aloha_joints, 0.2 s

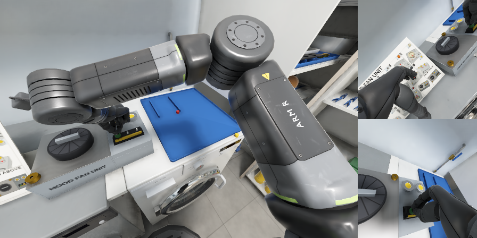R joints 127 1 -101 96 84 -91 114, 461 67 139, 1 1 -100, 93 -37 1, 0, tips 14 44 123, 24 51 126, 6 50 124, -10 40 59, -21 40 54. L joints 125 100 -76 124 97 -92 20, 328 422 205, 0 0 -100, -100 9 0, 96, tips 15 12 123, 21 -106 124, 4 -106 125, -13 -107 122, -28 -104 102. Torso joints 204. Base. Head -20 35. Camera 137 -28 447, 69 -28 -67, -34 -94 5
[2.189, 1.745, -1.328, 2.160, 1.691, -1.605, 0.349, 1.00, 0.015, 0.012, 0.123, 0.021, -0.106, 0.124, 0.004, -0.106, 0.125, -0.013, -0.107, 0.122, -0.028, -0.104, 0.102, 2.223, 0.021, -1.771, 1.676, 1.471, -1.592, 1.992, 0.00, 0.014, 0.044, 0.123, 0.024, 0.051, 0.126, 0.006, 0.050, 0.124, -0.010, 0.040, 0.059, -0.021, 0.040, 0.054, 0.204, 0.000, 0.000, 0.000, -0.350, 0.610]

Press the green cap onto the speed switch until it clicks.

[2.189, 1.740, -1.326, 2.155, 1.691, -1.607, 0.349, 1.00, 0.015, 0.012, 0.123, 0.021, -0.106, 0.124, 0.004, -0.106, 0.125, -0.013, -0.107, 0.122, -0.028, -0.104, 0.102, 2.207, 0.015, -1.789, 1.681, 1.465, -1.584, 1.999, 0.00, 0.015, 0.049, 0.122, 0.022, 0.045, 0.124, 0.006, 0.047, 0.123, -0.010, 0.041, 0.059, -0.021, 0.041, 0.053, 0.203, 0.000, 0.000, 0.000, -0.350, 0.610]
